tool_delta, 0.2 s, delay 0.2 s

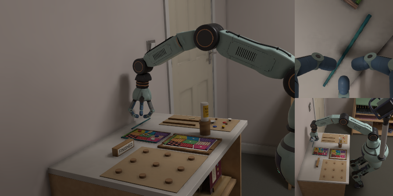R -60 418 1457, -11 99 6, -86 -13 49, 26, tips 0 -21 133, 18 11 132, -18 11 133. Base. Camera 1253, -2 22 98, 100 7 0

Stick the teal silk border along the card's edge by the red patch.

R499501514500500499499t500500500i500500500m500500500 B500500500
